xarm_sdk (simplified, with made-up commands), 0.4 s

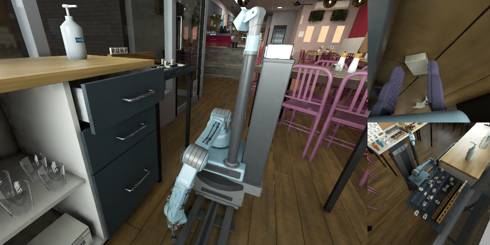R 177 428 34, 15 -15 -98, 71 70 1, 37. Base. Camera -127 988 982, 37 -83 -42, -91 -42 3
arm.set_servo_cartesian([177.2, 428.3, 34.1, 179.6, 12.1, 134.3])
arm.set_gripper_position(435)
base.move(0.0, 0.0, 0.0)

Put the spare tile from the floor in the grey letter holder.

arm.set_servo_cartesian([177.2, 426.8, 23.9, 179.6, 12.1, 134.4])
